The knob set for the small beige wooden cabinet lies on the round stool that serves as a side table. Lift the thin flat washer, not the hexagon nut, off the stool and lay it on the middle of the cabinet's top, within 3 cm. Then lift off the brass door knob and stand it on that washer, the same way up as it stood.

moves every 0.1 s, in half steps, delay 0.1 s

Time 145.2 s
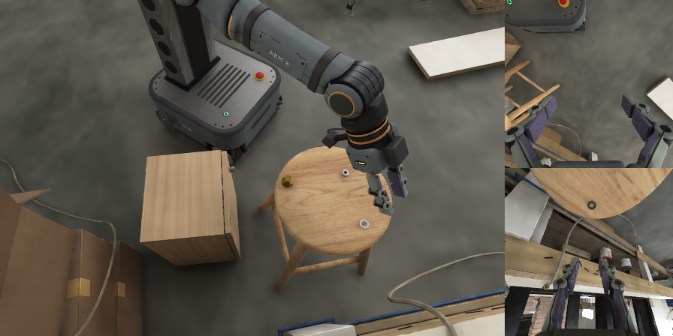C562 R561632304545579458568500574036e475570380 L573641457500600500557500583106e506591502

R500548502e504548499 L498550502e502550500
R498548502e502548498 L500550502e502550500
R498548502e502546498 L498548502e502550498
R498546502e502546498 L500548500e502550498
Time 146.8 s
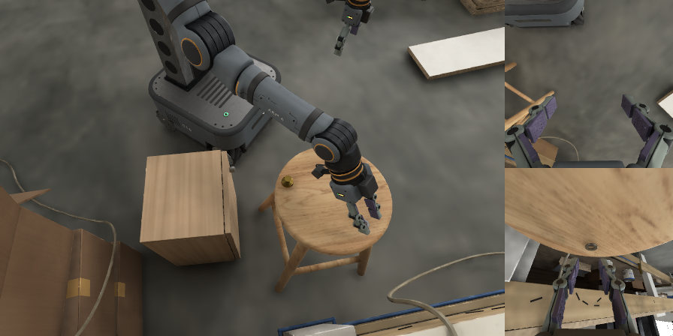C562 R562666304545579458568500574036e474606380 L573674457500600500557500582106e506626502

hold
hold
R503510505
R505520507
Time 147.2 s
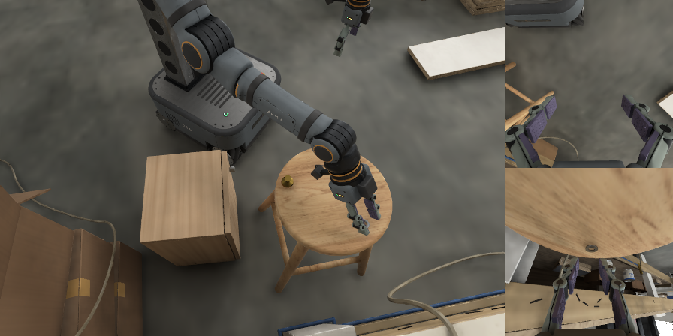C562 R561666304545579458568500574036e474608380 L573675457500600500557500583106e506628502

R505526507
R501522504
R500518502
R498514502
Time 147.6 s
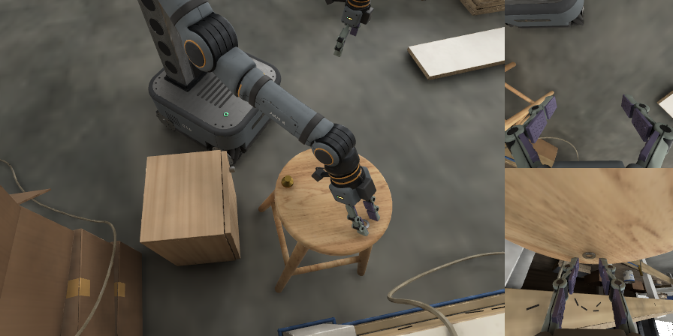C562 R562670305545579458568500574036e476607380 L573675457500600500557500583106e506628502

R500508502
hold
hold
hold
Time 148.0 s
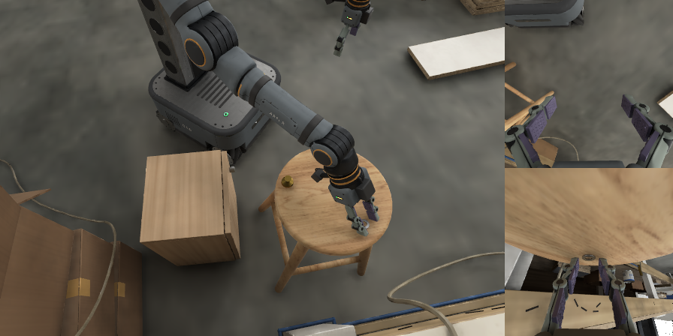C562 R562671305546578458567500574036e476606380 L573675457500600500557500582106e506628502

R496504501
R495500503
R495504503
R495506503
R495508503
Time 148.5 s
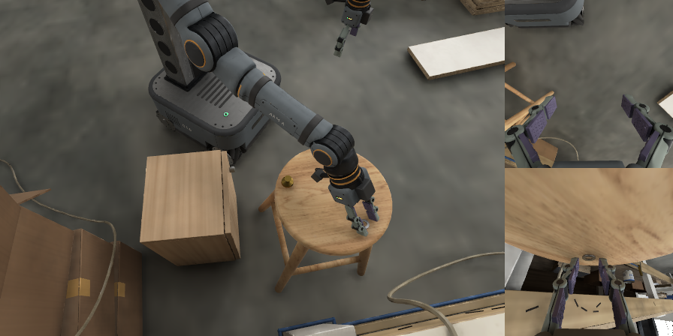C562 R562671305546578458568500574036e476607380 L573675457500600500556500583106e506628502

hold
hold
R495508503502500502485
hold
hold
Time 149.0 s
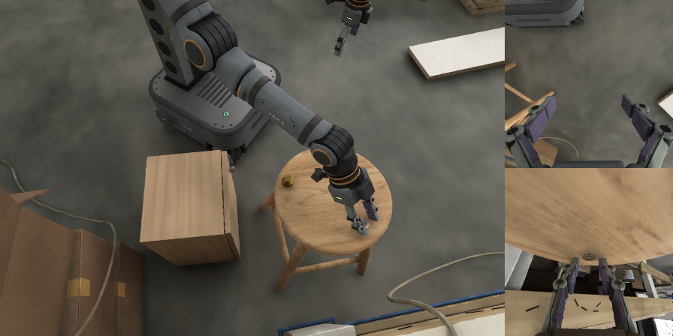C562 R562671305546578458568500574036e476606380 L573675457500600500557500582106e506628502

hold
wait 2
R496506501
R496500501
R496494501
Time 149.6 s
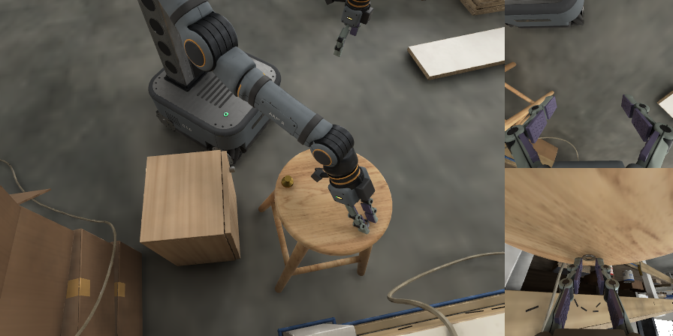C562 R562671305546578458567500574023e476606380 L573675457500600500557500583106e506628502

R496486501
R498480502
R498482502
hold
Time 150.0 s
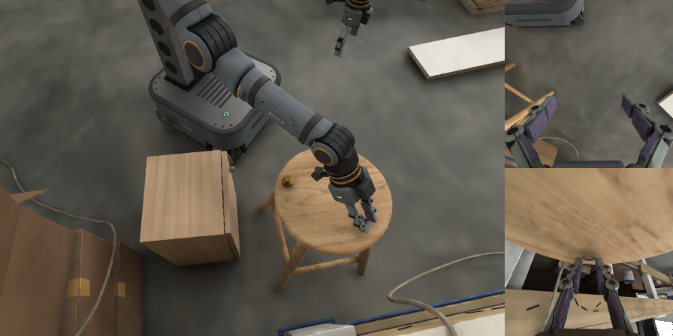C562 R562670305545579459568500574023e475607380 L573675457500600500557500582106e506628502

hold
R500496500
hold
R498492502500502500500
R487474504500508500500
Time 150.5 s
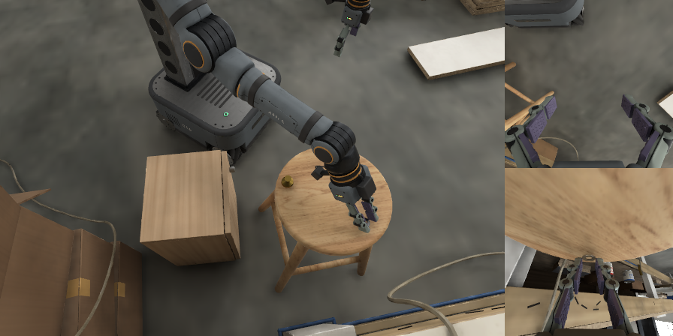C562 R562669305545579458568500574023e475607380 L573675457500600500557500583106e506628502

R473452508500516498500
R439444515500524498500
R403454524502532498500
R377474528502536498500
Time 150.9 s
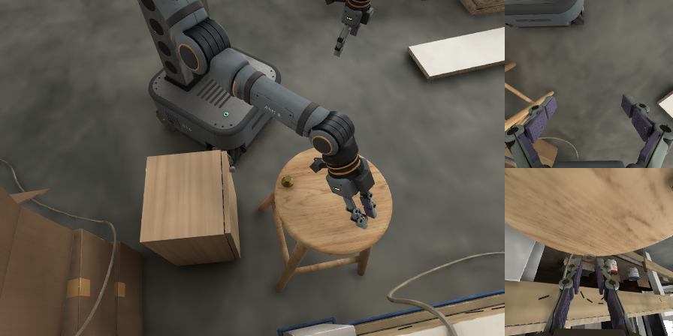C562 R558662306543579455573499568023e470612383 L573675457500600500557500583106e506628502

R366488531502538498500
R364498533502536500500
R364502533502536500500
R364502533502536500500
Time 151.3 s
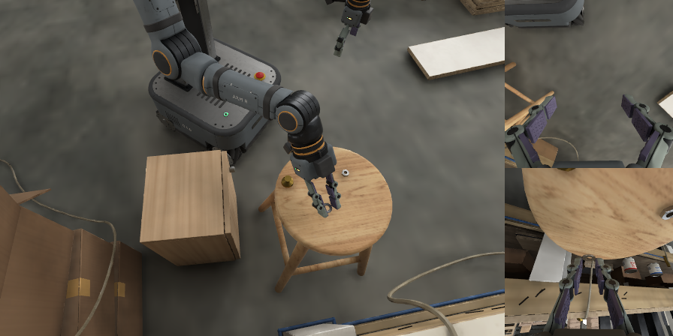C562 R538659311534579449585498553023e451621389 L573675457500600500557500583106e506628502

R364504533504538501500
R364504533504538501500
R364504533506538503500
R364502533506538503500
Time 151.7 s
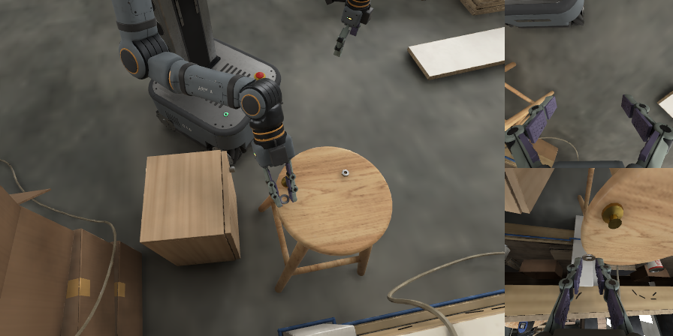C562 R515659316523580444594497533023e431623392 L573675457500600500557500583106e506628502

R364502533506538503500
R362504532506538503500
R362504532508538503500
R362504532508536501500
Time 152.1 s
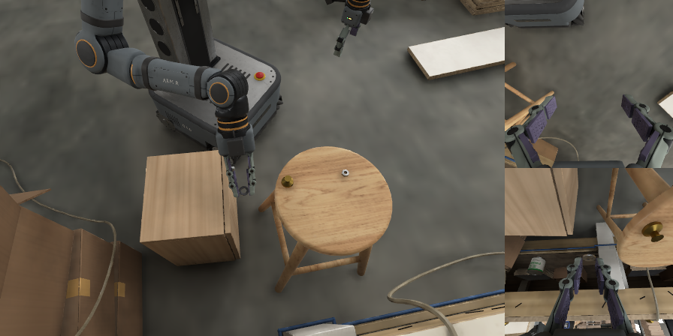C562 R491660322509582443599497511023e409616389 L573675457500600500557500583106e506628502

R364506535510536501500
R367520535510536501500
R374538534512538502500
R391566526512538502500 L500500500
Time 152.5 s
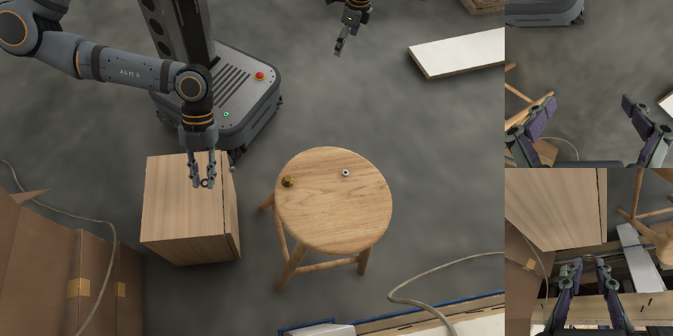C562 R464662329496584446599497487023e390590373 L573675457500600500557500583106e506628502

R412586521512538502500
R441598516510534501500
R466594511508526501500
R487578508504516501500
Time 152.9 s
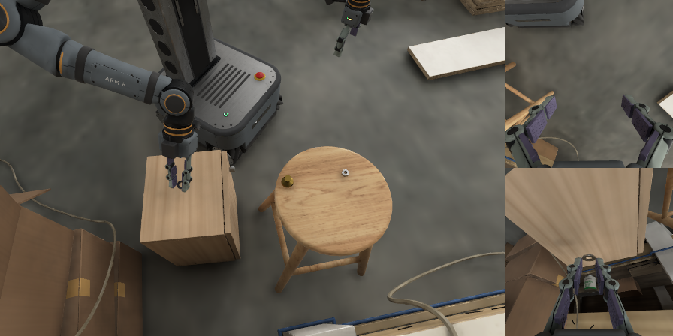C562 R448676332484588454594499465023e387589377 L573675456500600500557500583106e506628502

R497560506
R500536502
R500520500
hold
